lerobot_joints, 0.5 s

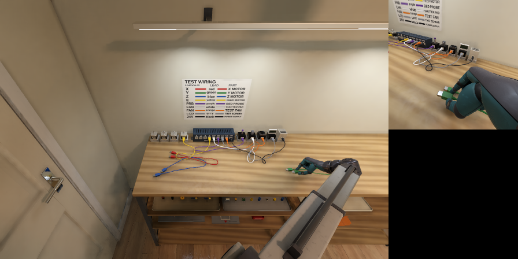R joints 70 79 254 47 -81 -54, 434 -598 906, 13 48 -87, 97 -26 1, 0, tips 15 35 121, 16 62 122, 7 32 72, -8 28 66, -17 31 58. Torso joints 714. Base. Camera 34 143 1704, 74 -23 -64, -30 -95 0
{"j1.pos": 69.9, "j2.pos": 78.9, "j3.pos": 254.4, "j4.pos": 47.0, "j5.pos": -80.9, "j6.pos": -53.5, "grip.pos": 0, "thumb_x.pos": 15.0, "thumb_y.pos": 34.9, "thumb_z.pos": 121.4, "index_x.pos": 15.9, "index_y.pos": 61.5, "index_z.pos": 122.1, "middle_x.pos": 6.8, "middle_y.pos": 32.3, "middle_z.pos": 71.6, "ring_x.pos": -8.0, "ring_y.pos": 28.2, "ring_z.pos": 66.2, "little_x.pos": -16.8, "little_y.pos": 31.2, "little_z.pos": 57.7, "t1.pos": 713.6, "forward.pos": 0.0, "left.pos": 0.0, "turn_left.pos": 0.0}

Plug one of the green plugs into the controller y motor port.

{"j1.pos": 70.3, "j2.pos": 80.7, "j3.pos": 254.7, "j4.pos": 49.7, "j5.pos": -85.0, "j6.pos": -48.1, "grip.pos": 1, "thumb_x.pos": 15.6, "thumb_y.pos": 41.8, "thumb_z.pos": 119.1, "index_x.pos": 16.8, "index_y.pos": 55.1, "index_z.pos": 121.0, "middle_x.pos": 6.7, "middle_y.pos": 32.0, "middle_z.pos": 72.1, "ring_x.pos": -8.1, "ring_y.pos": 28.0, "ring_z.pos": 65.4, "little_x.pos": -16.3, "little_y.pos": 31.3, "little_z.pos": 58.4, "t1.pos": 713.6, "forward.pos": -0.1, "left.pos": -0.2, "turn_left.pos": 0.0}
